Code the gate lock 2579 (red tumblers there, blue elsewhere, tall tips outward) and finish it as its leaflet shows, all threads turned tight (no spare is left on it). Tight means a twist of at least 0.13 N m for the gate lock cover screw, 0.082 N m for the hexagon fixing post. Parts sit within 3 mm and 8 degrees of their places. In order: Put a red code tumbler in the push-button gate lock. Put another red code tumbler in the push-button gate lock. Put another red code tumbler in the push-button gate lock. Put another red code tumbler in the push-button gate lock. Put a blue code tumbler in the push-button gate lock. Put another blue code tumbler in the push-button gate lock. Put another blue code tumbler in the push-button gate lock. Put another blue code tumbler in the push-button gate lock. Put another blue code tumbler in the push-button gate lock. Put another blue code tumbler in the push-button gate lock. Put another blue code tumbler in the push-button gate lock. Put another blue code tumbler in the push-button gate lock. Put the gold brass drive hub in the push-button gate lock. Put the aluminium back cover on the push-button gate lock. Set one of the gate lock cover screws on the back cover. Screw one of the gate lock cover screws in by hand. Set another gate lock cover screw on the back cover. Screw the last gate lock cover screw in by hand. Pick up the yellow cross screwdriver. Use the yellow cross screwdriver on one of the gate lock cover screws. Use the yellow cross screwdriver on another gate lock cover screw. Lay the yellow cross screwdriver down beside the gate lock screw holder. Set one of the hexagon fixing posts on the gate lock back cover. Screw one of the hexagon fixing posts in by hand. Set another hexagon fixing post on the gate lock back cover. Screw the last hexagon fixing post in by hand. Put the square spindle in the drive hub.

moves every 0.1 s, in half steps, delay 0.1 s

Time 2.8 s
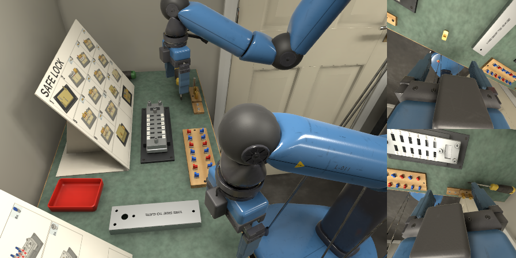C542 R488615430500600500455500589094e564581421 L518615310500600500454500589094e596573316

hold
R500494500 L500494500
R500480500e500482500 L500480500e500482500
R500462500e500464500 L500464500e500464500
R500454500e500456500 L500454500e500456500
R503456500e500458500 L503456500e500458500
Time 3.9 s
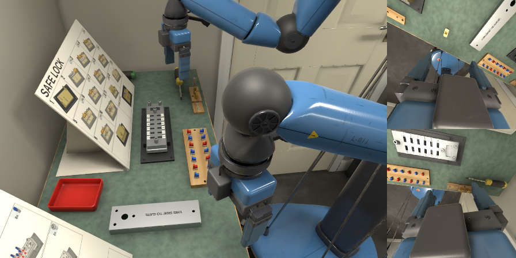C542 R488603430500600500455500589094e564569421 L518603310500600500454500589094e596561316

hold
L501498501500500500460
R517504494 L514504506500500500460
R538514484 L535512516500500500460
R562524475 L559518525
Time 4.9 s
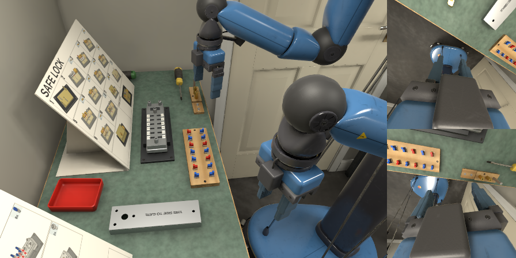C542 R516614418500600500455500589094e594575417 L544612321499600500454500589025e622572321

R572530470 L581530535
R555522479 L578528535
R534514486 L568524531
L551518523
L530510513
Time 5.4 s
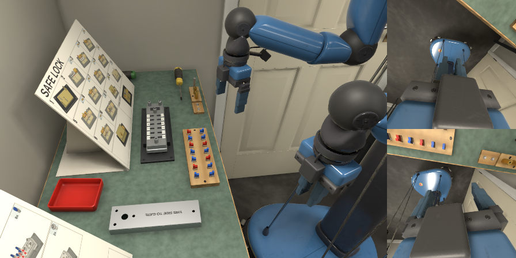C542 R529619413500600500455500589094e608575417 L564619330499600499455500589020e642575321

L510504504
hold
hold
hold
B502498498
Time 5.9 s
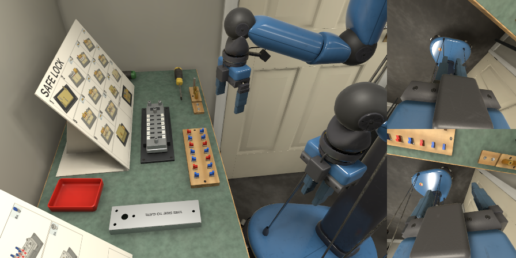C542 R529619413500600500455500589094e607575417 L565619331500600500455500589020e643576321

B507493492
L499500501 B514486485
B520480479
B525474473
B530469467
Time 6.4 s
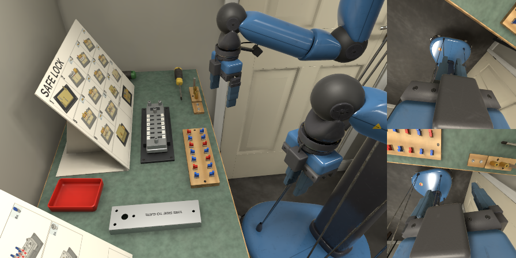C542 R520619424500600500461500592094e599575423 L551619339499600500460500592020e628576325

R497502503 B533465463
B535463461
B536462460
B535463460
B533464461
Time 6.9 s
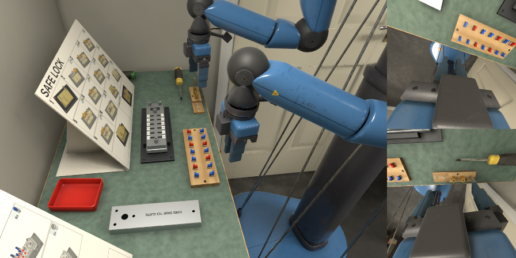C542 R502619452500600500475500597094e580575439 L520619364500600500475500597020e594576338

B531468465
B527472470
B522477475
B516483482
B510490489
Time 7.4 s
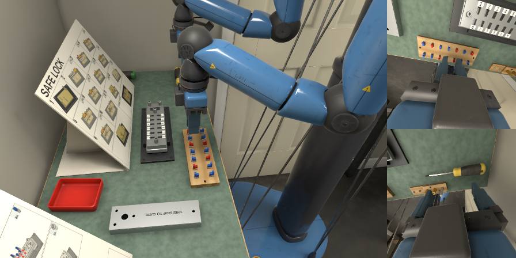C542 R492620474500600500485500599094e568575453 L500620385500600500485500599020e571576350

hold
hold
hold
hold
hold
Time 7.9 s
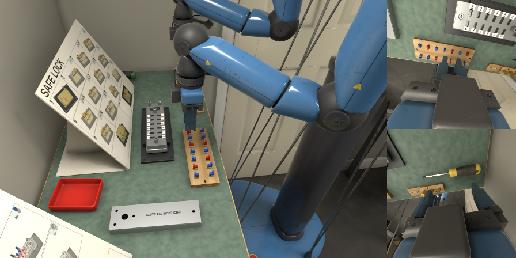C542 R492619475500600500486500599094e567575453 L500619385500600500486500599020e570576351

hold
hold
hold
hold
L501502499
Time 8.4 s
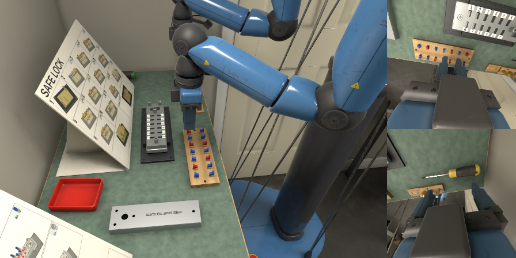C542 R492619475500600500486500599094e567575454 L499619386500600500486500599020e570576351

L499522501
L496542504
L497544503
L499536501
L500524500
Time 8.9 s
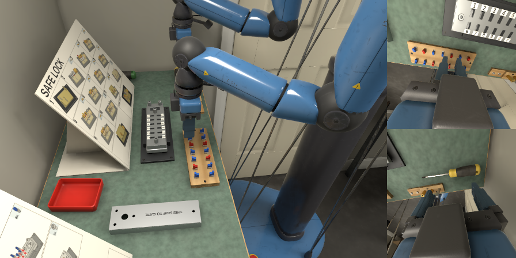C542 R492619475500600500486500599094e567575454 L499629386500600500486500599020e570576351

L501512499
L503504500
hold
L499500501
hold
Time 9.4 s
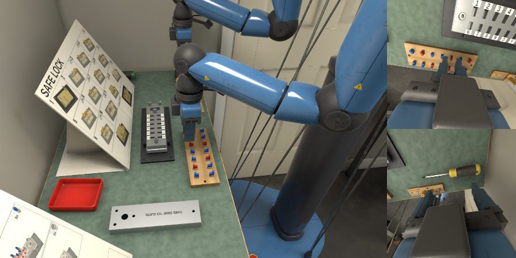C542 R492619475500600500486500599094e567575453 L499630386500600500486500599020e570576351

hold
hold
hold
L500520500
L500540500
L500540500
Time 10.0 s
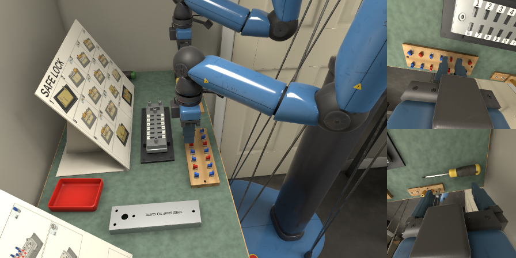C542 R492619475500600500486500599094e567575454 L499635386500600500486500599020e570576351

L500530500
L500516500
hold
L500500500
L500500500500500500480
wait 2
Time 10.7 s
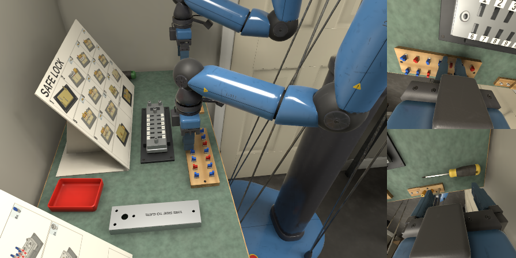C542 R492619475500600500486500599094e567575454 L499639386500600500486500599020e570576351

hold
hold
hold
hold
hold
hold
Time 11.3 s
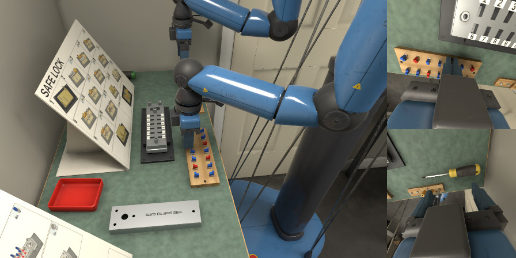C542 R492619475500600500486500599094e567575454 L498639386500600500486500599005e570576351

hold
L500476500
L499452501
L489436503
L475432506
L442454513
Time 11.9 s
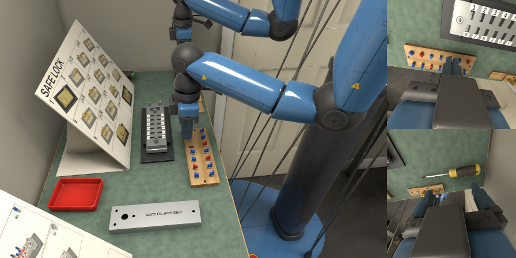C542 R492619475500600500486500599094e567575454 L496626387499600500486500599005e567575352

L415482520
L411496521
L419500518
L436500513
L455498508
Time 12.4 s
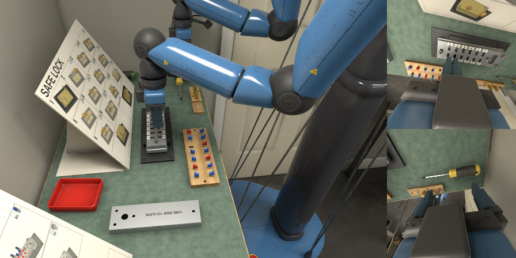C542 R491620475500600500486500599094e567575454 L474624392500600500486500599005e547571360

L475498506
L486498503
L493498501
hold
hold
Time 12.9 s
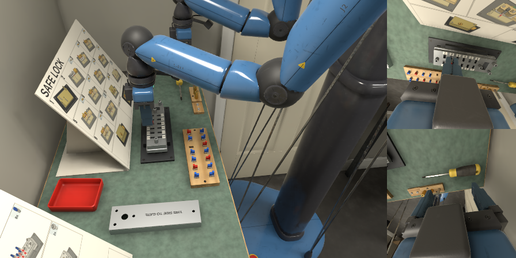C542 R492619475500600500486500599094e567575453 L470624393500600500486500599005e543570362

hold
hold
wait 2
L500514500
L500528500
L500528500
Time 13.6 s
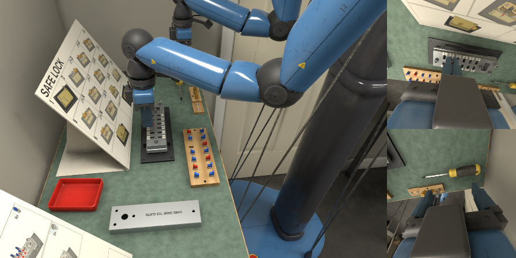C542 R492619475500600500486500599094e567575454 L470627393500600500486500599005e543570362

L501522501
L501522501
L501522499
L501514499
hold
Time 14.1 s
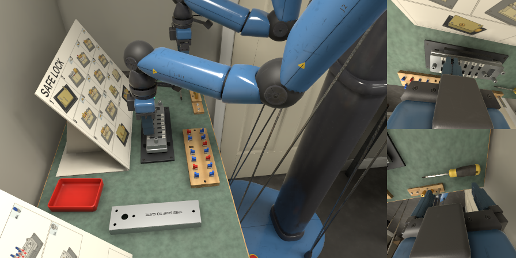C542 R492619475500600500486500599094e567575454 L470633393500600500486500599005e544570362

hold
L500502500501500499510
L500502500501500499506
hold
hold
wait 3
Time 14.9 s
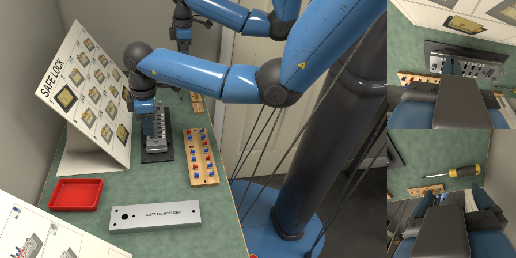C542 R492619475500600500486500599094e567575453 L470633393500600500486500599005e543570362

hold
hold
hold
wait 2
L503472500
L511452503500500500509
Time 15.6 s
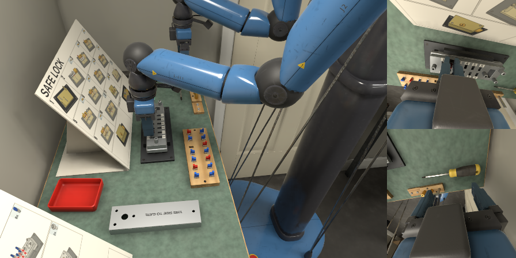C542 R492619475500600500486500599094e567575454 L470633393500600500486500599011e544570362

L544474513
L578508521
L590524525
L583524524
L568520517500500500500
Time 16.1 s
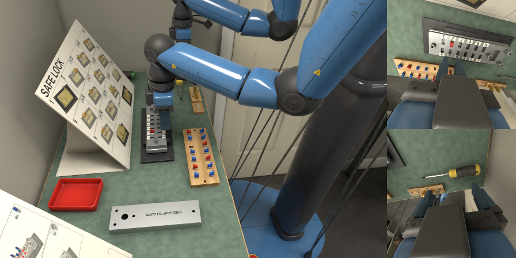C542 R492619475500600500486500599094e567575454 L486631397500600500486500599020e558574358

L549514513
L530510510
L517506506
hold
hold
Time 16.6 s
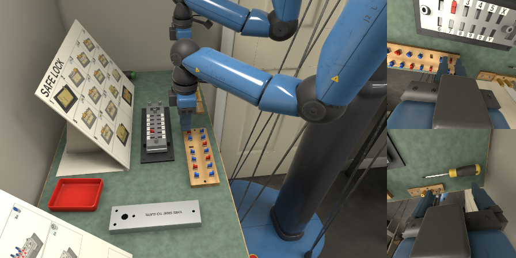C542 R492619475500600500486500599094e567575454 L497634400500600500486500599020e563575356

hold
hold
L500500500
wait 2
L500512500
L501524499
L503526500
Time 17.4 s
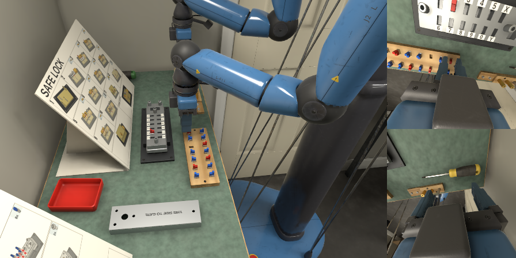C542 R492619475500600500486500599094e567575454 L497636400500600500486500599020e563575356

L501522501
L500512500
hold
hold
L500500500500500500480
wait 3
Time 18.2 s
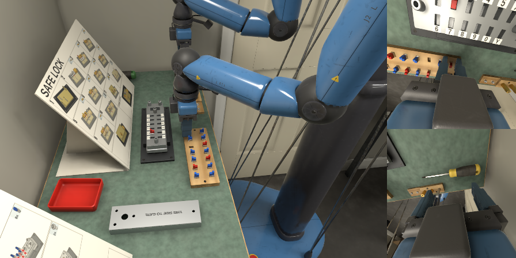C542 R492619475500600500486500599094e567575454 L497639400500600500486500599020e563575356

hold
hold
hold
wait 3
L500476500
L499450501
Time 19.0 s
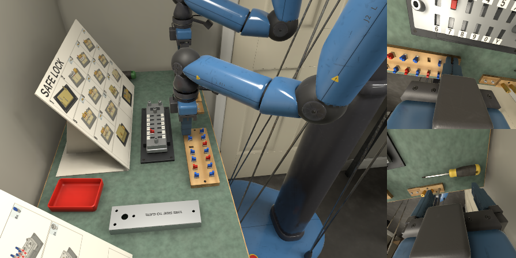C542 R492619475500600500486500599094e567575454 L497639400500600500486500599005e563575356

L489434503
L472432506
L442456516
L415484523
L409496523
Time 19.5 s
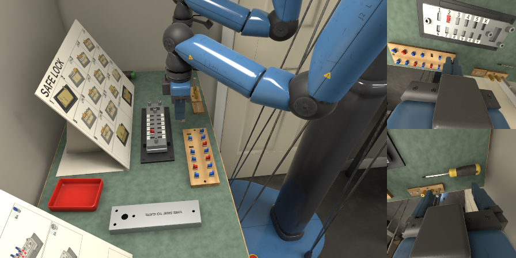C542 R492619475500600500486500599094e567575453 L487624403500600500486500599005e552572362

L419498521
L436498516
L455498511
L473500507
L486500503
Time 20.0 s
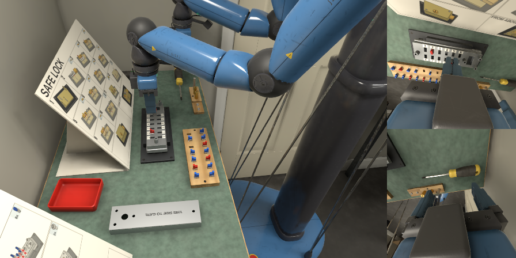C542 R492619475500600500486500599094e567575454 L469624407500600500486500599005e538567369

hold
hold
hold
hold
hold
